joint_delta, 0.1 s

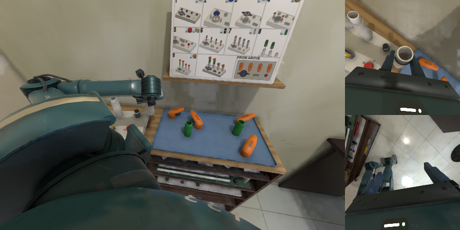R joints 89 92 -67 132 -75 106 -138, 282 -361 257, 0 0 -100, 0 -100 0, 110. L joints 113 103 -117 138 -143 101 101, 316 515 197, 27 68 -68, 93 -36 1, 40. Torso joints 414. Base. Head 49 41. Camera 84 64 529, 49 57 -66, 76 -65 0

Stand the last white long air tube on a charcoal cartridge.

R501499501499500502501500 L497590537462488463413490 E499500
